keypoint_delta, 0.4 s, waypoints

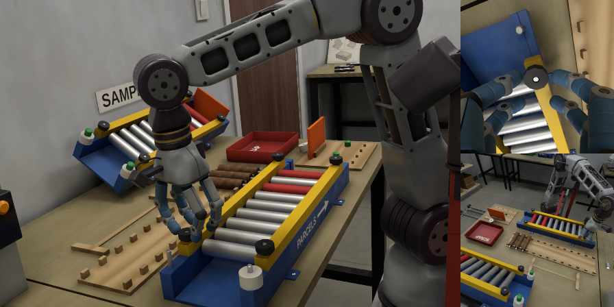R -99 344 708, 7 100 6, -73 0 68, 34, tips 19 -25 147, 18 25 147, -18 23 146, -18 -23 146. Camera 434, -3 30 95, 99 10 0

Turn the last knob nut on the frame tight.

R496500501490500551471500461t500500500i500500500m500500500r500499500
